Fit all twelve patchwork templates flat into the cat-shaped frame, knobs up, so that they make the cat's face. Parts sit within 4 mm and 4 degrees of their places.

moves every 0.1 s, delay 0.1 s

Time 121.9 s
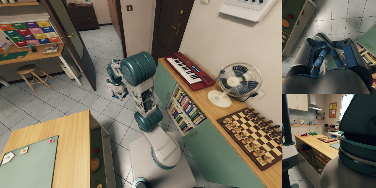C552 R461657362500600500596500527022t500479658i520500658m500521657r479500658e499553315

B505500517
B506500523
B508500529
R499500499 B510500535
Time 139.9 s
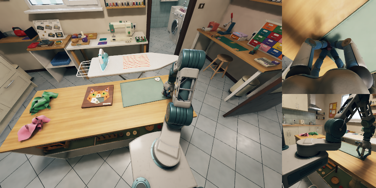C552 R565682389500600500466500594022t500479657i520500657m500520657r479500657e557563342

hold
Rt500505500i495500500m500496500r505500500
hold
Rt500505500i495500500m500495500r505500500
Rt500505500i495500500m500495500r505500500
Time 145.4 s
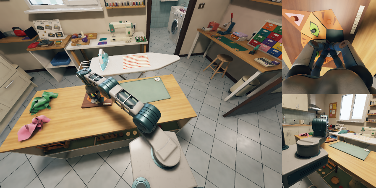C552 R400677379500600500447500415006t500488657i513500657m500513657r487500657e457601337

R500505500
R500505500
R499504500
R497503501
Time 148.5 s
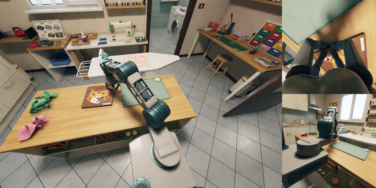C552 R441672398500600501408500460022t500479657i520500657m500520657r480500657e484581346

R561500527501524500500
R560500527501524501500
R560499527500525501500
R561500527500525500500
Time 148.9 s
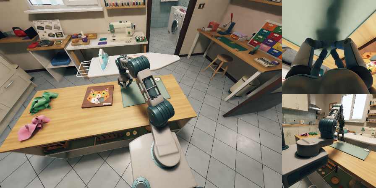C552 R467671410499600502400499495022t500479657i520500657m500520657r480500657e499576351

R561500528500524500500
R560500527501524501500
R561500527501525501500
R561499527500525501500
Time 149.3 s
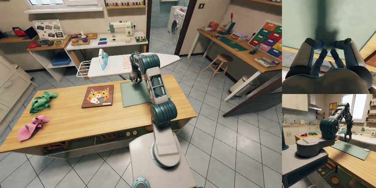C552 R492672421499600503405498531022t500479657i520500657m500520657r480500657e512576356

R560500528500524501500
R561500528501524501500
R560500527501524501500
R560500527501524501500
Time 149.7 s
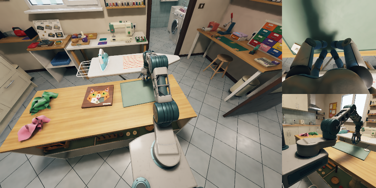C552 R518671433499600504422497563022t500479657i520500657m500520657r480500657e526580362

R560501527500524501500
R556504525500523501500
R549509522501520500500
R534514516501514500500
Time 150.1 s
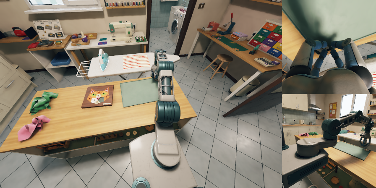C552 R542672443498600504448496585022t500479657i520500657m500520657r480500657e539593369

R519518509501508500500
R508518505
R502516502501501500500
R500511501
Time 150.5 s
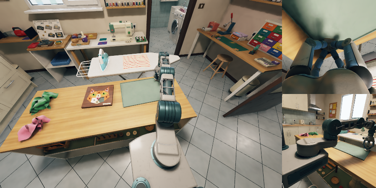C552 R550679447499600505457495590022t500479657i520500657m500520657r480500657e545606372

R500506501
hold
hold
hold
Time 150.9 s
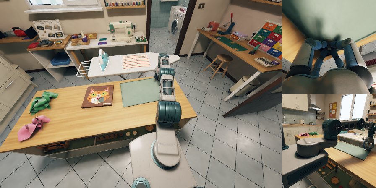C552 R550682447499600505457495590022t500479657i520500657m500520657r480500657e545608372

Rt500503500i497500500m500497500r503500500
Rt500504500i496500500m500496500r505500500
Rt500504500i496500500m500496500
Rt500504500i495500500m500496500r505500500
Rt500504500i495500500m500496500r505500500
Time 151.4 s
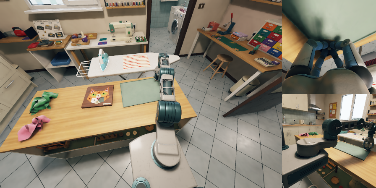C552 R550682447499600505457495590014t500483657i517500657m500517657r484500657e545607372

Rt500504500i495500500m500496500r505500500
Rt500505500i501500500m500495500r501500500
Rt500501499i497500498m500497498r503500498
Rt500504497i491500495m500492495r509500495
Rt500508495i485500492m500486492r515500492
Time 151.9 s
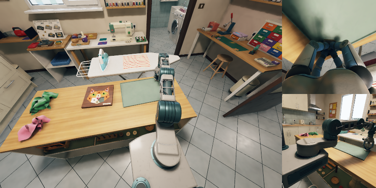C552 R550682447499600505457495590008t500487658i515500658m500514658r486500658e545607372

Rt500509495i484500492m500485492r516500492
hold
hold
R500496500
R499491499
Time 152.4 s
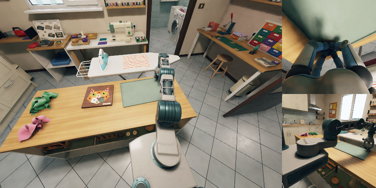C552 R550682447499600505457495590007t500487657i513500657m500513657r488500657e545607372

R496482498500501500500
R491475496500503500500
R478477489500508500500
R464485481499513500500
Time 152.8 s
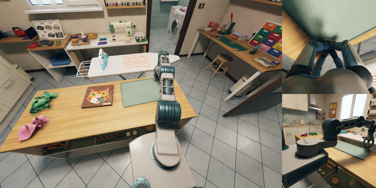C552 R548675446499600505459495591007t500487657i513500657m500513657r488500657e543601371

R450492474499516500500
R444497471500519500500
R441499469500521500500
R440500469499521500500
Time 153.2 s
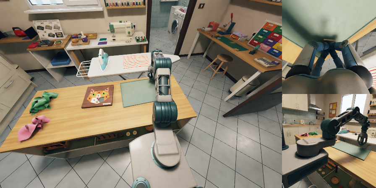C552 R529671437500600506481494598007t500487657i513500657m500513657r488500657e531583364

R439500469499521500500
R439500470499521500500
R440500469499521500500
R440500470500520500500
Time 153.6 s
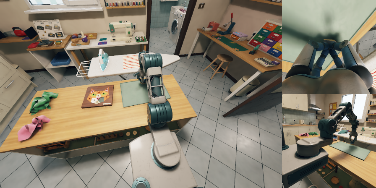C552 R504671424502600505512495599007t500487657i513500657m500513657r488500657e515575357

R440500470500521500500
R439500470499521500500
R440500470499521500500
R440500470500521500500
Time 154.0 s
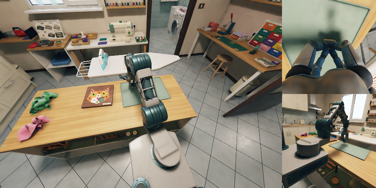C552 R478671411503600504541495591007t500487657i513500657m500513657r488500657e499572349

R440500469500521500500
R440500470500520501500
R440500470500520501500
R440500470500521500500
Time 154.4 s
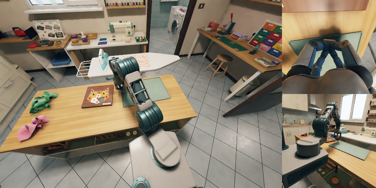C552 R453671399504600503567495574007t500487657i513500657m500513657r488500657e484573342

R439500470500521500500
R440500470500521500500
R442500471500520500500
R446502472500519501500
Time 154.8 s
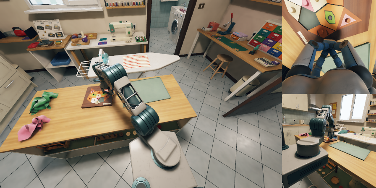C552 R427671386505600501586495551007t500487657i513500657m500513657r488500657e468579335

R457505478500515501500
R470508485500511500500
R484511493
R494511498501502501500
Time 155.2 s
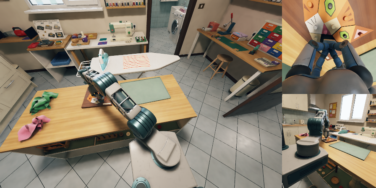C552 R409673376506600500595495530007t500487657i513500657m500513657r488500657e457588330

R500508500
R501504500
hold
Rr515500491
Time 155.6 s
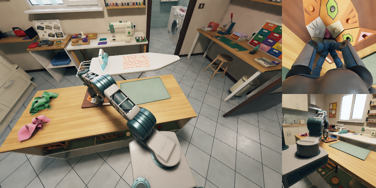C552 R407677376505600501596495528007t500487657i513500657m500513657r488500657e455590330

hold
hold
hold
R500500500
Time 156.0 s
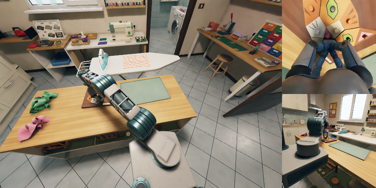C552 R407677376505600501596495528007t500487657i513500657m500513657r488500657e456590330

R500501500
R501502500
R501504500500501500500
R500505500
R500505500
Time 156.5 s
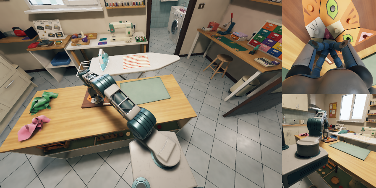C552 R407678376505600501596495528007t500487657i513500657m500513657r488500657e456590330

R500504499
R500504499
R500503500
hold
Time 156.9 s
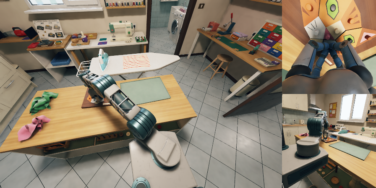C552 R407680376505600501596495527007t500487657i513500657m500513657r488500657e455591330

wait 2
R500500500
Rt500506497i489500494m500490494r512500493
Rt500502499i496500498m500496498r504500498
Rt500499500i501500500m500501500r499500500
Rt500497500i503500500m500503500r497500500
Rt500495500i505500500m500505500r495500500
Rt500494500i506500500m500506500r493500500
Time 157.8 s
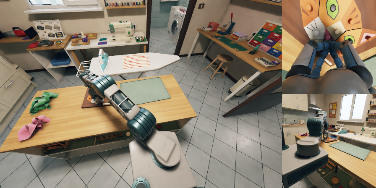C552 R407680376505600501596495527010t500486657i515500657m500515657r486500657e455591331

hold
Rr497500500
Ri501500500m500501500
R500498500
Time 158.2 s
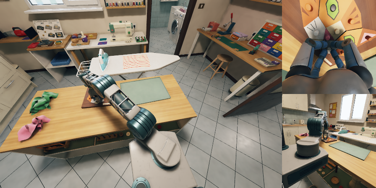C552 R407680376505600501596495527021t500480657i520500657m500520657r480500657e455591331

R501495500
R503485500
R507475500500501500500t500493500i507500500m500507500r493500500
R520462500500503500500t500481500i519500500m500519500r481500500
